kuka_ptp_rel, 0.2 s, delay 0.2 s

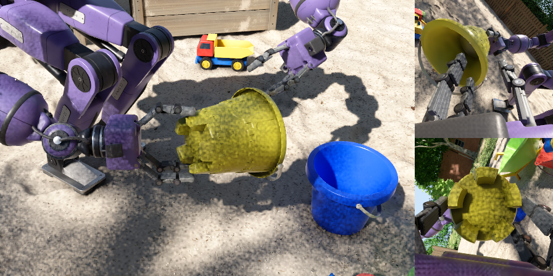R joints 15 34 -6 101 -16 28 -64, 520 -176 365, 81 58 -5, 5 -16 -99, 117. L joints 89 64 -77 79 -13 63 108, 573 38 434, -28 -94 -20, -63 3 77, 55. Torso joints 65. Camera 880 -706 796, -43 71 -55, 85 52 1

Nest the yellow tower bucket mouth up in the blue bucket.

R: GRIP(113.9)
L: PTP_REL {A1 0.01, A2 -0.98, A3 -0.15, A4 0.20, A5 -0.11, A6 -1.30, A7 0.45}
